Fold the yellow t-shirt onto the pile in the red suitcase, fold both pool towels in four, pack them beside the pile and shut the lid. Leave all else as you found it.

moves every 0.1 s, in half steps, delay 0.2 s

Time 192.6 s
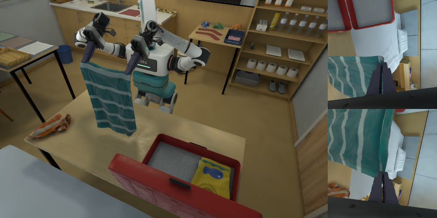C543 R402617457476553419480415451004e367624546 L459617433460553426479415451004e553615480

hold
hold
hold
hold
hold
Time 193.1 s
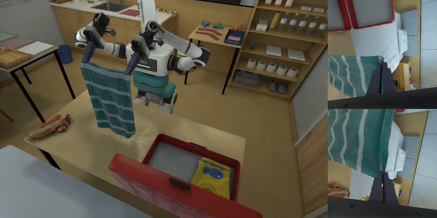C543 R402617457476553419480415451004e367624546 L459617432459553426479415451004e554615480

hold
hold
hold
hold
hold
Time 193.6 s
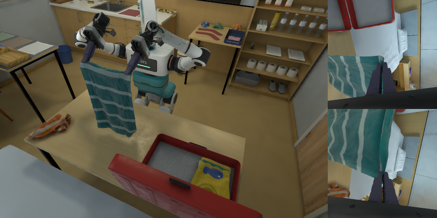C543 R402617457476553419480415451004e367624546 L459617432459553426479415451004e554615480

hold
hold
hold
hold
hold
